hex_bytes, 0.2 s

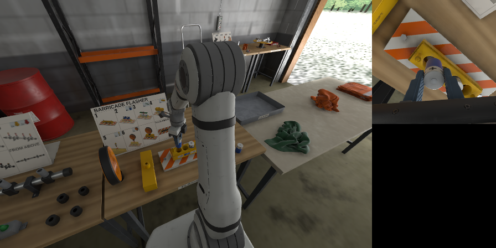R -41 564 511, 1 100 0, 37 -1 93, 32. Base. Camera 1559, 0 66 75, 100 0 0

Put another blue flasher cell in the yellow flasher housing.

7E17B2843800800800FFF800800800
